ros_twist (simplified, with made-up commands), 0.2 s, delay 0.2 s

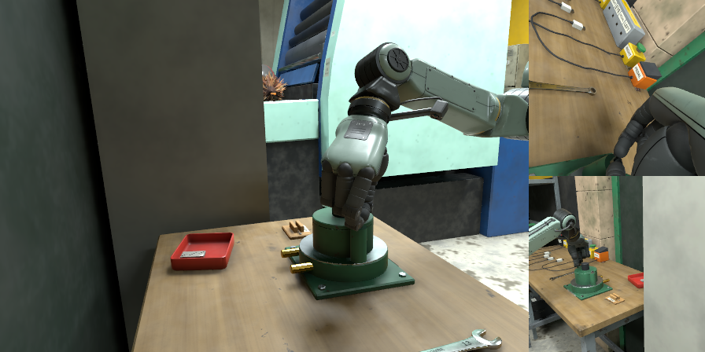R 691 155 916, 8 -7 -99, 64 77 0, 0, tips 23 42 128, 24 69 131, 8 53 80, -13 50 71. Camera 896 643 1110, -14 -97 -21, -99 15 -5

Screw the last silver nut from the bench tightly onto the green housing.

twist: {linear: {x: -0.002, y: -0.004, z: 0.000}, angular: {x: 0.01, y: 0.01, z: -1.30}}
gripper: {position: 0.000}
thumb: {thumb_x: 0.000, thumb_y: 0.000, thumb_z: 0.000}
index: {index_x: 0.000, index_y: 0.000, index_z: 0.000}
middle: {middle_x: 0.000, middle_y: 0.000, middle_z: 0.000}
ring: {ring_x: 0.000, ring_y: 0.006, ring_z: -0.010}
